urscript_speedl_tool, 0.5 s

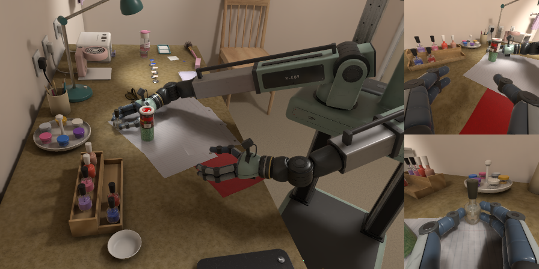R -240 634 910, -70 22 -68, -70 0 72, 24, tips 0 -19 145, 12 22 146, -12 21 146. L 65 560 657, -91 23 36, 37 0 93, 80, tips 0 49 145, 12 -48 147, -12 -48 147. Camera 656, 5 58 81, 100 -8 0

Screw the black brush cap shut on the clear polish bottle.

speedl(in_tool([0.000, 0.000, 0.000, 0.00, 0.00, 0.00]), a=5) # right
rq_move(238) # right
set_thumb([0.000, 0.000, 0.000]) # right
set_index([0.000, 0.000, 0.000]) # right
set_middle([0.000, 0.000, 0.000]) # right
speedl(in_tool([0.000, 0.000, 0.000, 0.00, 0.00, 0.00]), a=5) # left
rq_move(93) # left
set_thumb([0.000, 0.000, 0.000]) # left
set_index([0.000, 0.000, 0.000]) # left
set_middle([0.000, 0.000, 0.000]) # left
